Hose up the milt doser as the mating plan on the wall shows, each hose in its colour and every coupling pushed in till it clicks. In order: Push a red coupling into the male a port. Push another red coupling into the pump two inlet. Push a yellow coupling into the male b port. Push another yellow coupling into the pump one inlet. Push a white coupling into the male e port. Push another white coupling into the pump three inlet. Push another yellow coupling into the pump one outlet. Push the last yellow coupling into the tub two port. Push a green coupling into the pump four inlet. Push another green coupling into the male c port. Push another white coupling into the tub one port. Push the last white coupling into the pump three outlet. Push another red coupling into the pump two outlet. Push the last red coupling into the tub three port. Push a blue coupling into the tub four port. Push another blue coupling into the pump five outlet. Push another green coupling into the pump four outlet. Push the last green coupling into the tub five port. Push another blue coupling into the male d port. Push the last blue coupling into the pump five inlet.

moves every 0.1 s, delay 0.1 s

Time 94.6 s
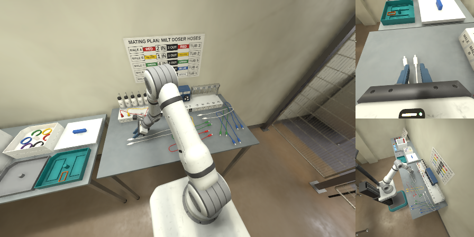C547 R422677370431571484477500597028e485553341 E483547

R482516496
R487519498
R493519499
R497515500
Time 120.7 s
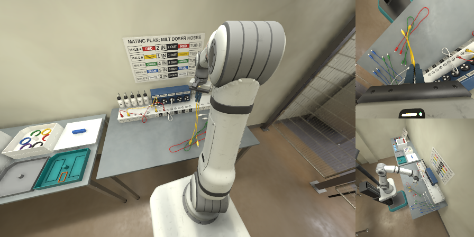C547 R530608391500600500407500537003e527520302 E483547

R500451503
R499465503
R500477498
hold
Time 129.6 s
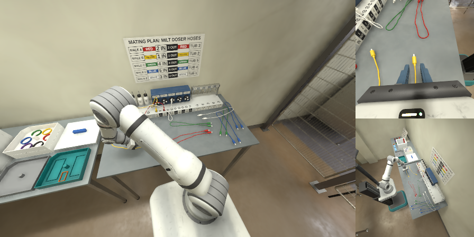C547 R448677358565571529540500408028e455558315 E483547

R519514510
R515519507500498500500
R509520504
R504517502
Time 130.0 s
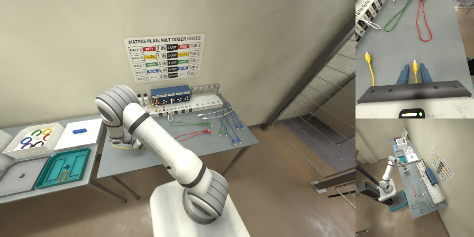C547 R454681361564571530542500409028e456560318 E483547

R501512501
R500506500
R500504500500500500472
hold
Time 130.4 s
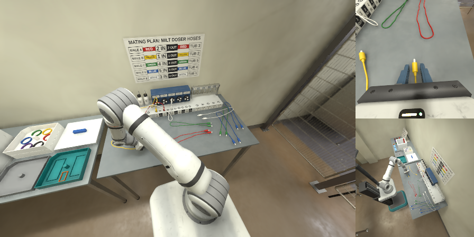C547 R455687362564570530542500409028e454563320 E483547

hold
hold
hold
hold
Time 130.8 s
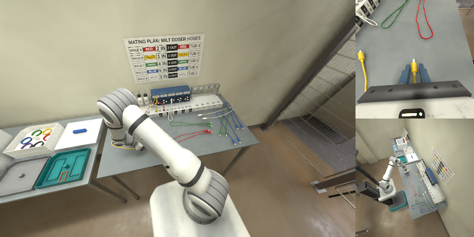C547 R456687362565570530542499409019e454564321 E483547

R499504503
hold
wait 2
R499491504502499503500
R500477506502501506500
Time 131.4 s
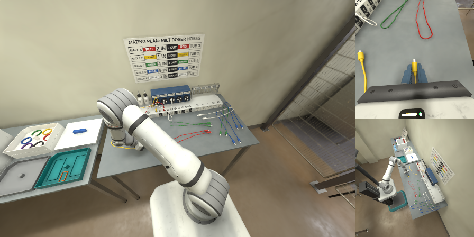C547 R456687361565570529542499409013e454563320 E483547

R503465509501508512500
R506463512499515519500
R506469515497519524500
R505477515496521526500
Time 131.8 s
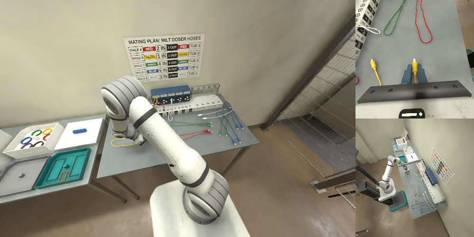C547 R456677364558577527535506407013e465551320 E483547

R504482515497522527500
R504484517498522527500
R505485520500522527500
R505485522502523526500
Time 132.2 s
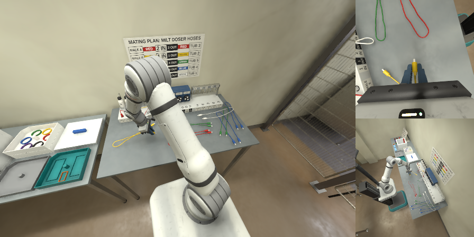C547 R458667371526596508498508400013e483539322 E483547

R504486524504524525500
R504487525506524525500
R505488529509524523500
R505488532511525521500
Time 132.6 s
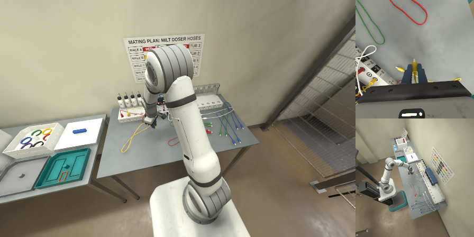C547 R460661381493599509462506408013e496533322 E483547

R505489536513527517500
R505491538514527514500
R504494533513524511500
R503497527511519508500
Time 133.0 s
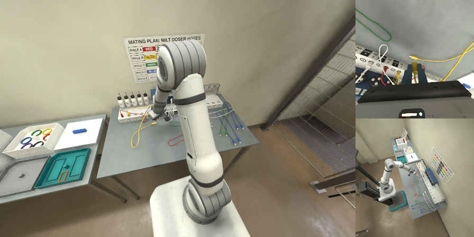C547 R462657395476591533429507430013e502532323 E483547

R502498524509517506500
R502499529510518508500
R502501539513522511500
R501505549514522512500
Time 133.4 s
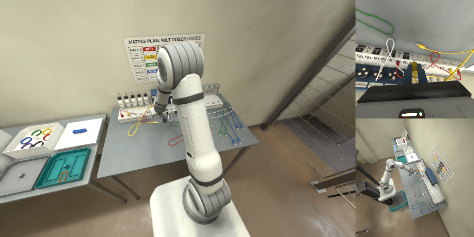C547 R463656407478582552412506452013e501534326 E483547

R499511556512517509500
R498515553508510505500
R497517540
R497516523
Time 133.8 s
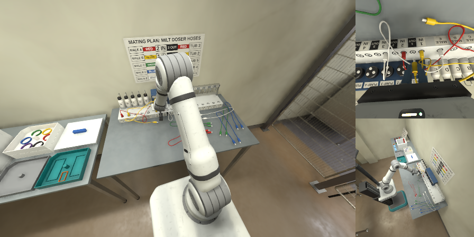C547 R463659426483571568403501475013e496544337 E483547

R498514509501500500500
R499511502
R499508500
R500504500
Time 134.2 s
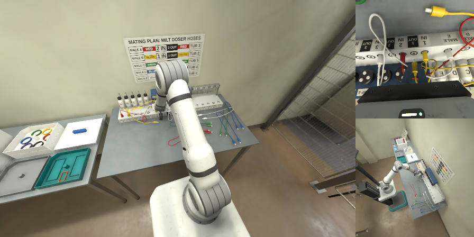C547 R463666434483569570403500477013e495550343 E483547

R500502500
hold
R500501500
hold
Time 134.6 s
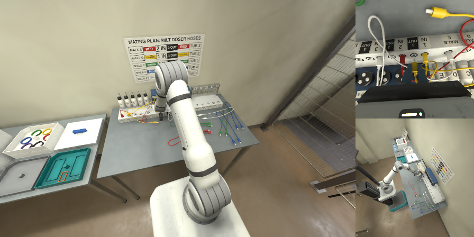C547 R462667434483569571403500477013e494551343 E483547

hold
hold
R500503500
R501507500
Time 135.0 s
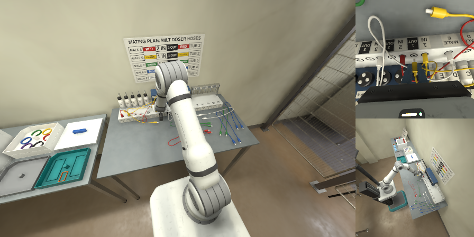C547 R462667434483569571403500477013e494551344 E483547

R501508500
R501507500
R500507499
R500507500499501500500
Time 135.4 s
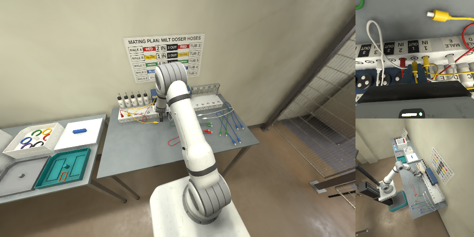C547 R463670434483569571403500476013e494553345 E483547

R500508500
R500508500
R500508500
hold
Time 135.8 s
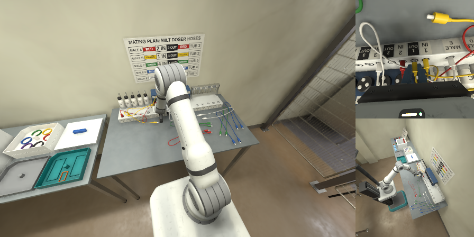C547 R462672434484569571403500477013e493554346 E483547

hold
R501508500498499499500
R501511499
R501514499497500499500
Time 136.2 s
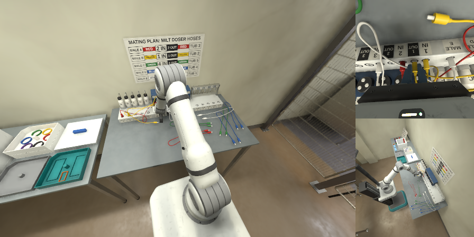C547 R462672434483569571403500477013e493554346 E483547

R501516499
R501516499
R501513498
R501514498496500499500
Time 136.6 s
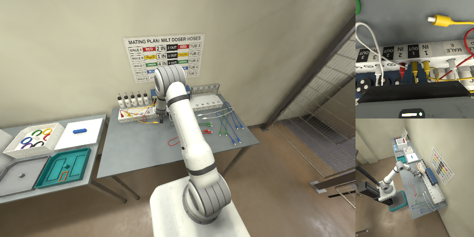C547 R462673435483568571403500477013e492555347 E483547

hold
hold
R501505499498500499500
R501498500499500500500
R501496500
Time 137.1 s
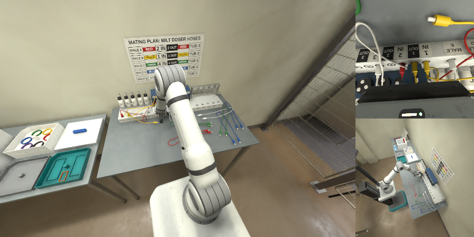C547 R462673435484569571403500477013e492555347 E483547

hold
hold
hold
R501500500
R501503500501500500510
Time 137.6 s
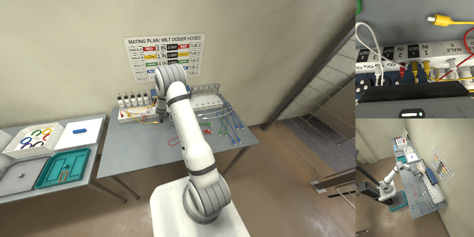C547 R463673434483570570403500477013e493554346 E483547

R501503500501500500509
hold
R500503500
R501500498
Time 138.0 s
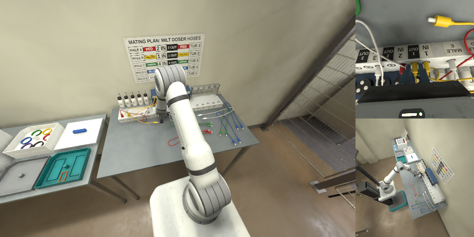C547 R463674434483569571403500477020e493555347 E483547

R503492490
R505480481500500500506
R506464472
R505454467500497500500
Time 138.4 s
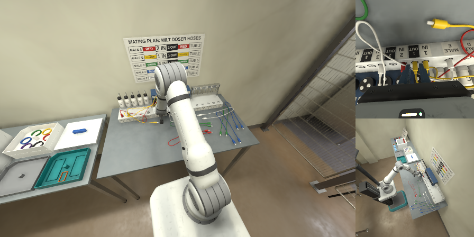C547 R464670430483569571403500477022e494551343 E483547

R502456468495489495500
R498465471490481491500
R496479480489481490500
R496490488490484491500
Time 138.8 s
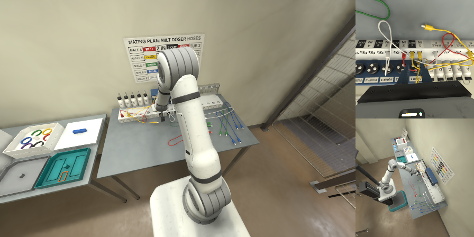C547 R464653418478574564407504463028e500536329 E483547

R494496493491486492500
R494497493492486493500
R491498491490481491500
R487500490487475488500
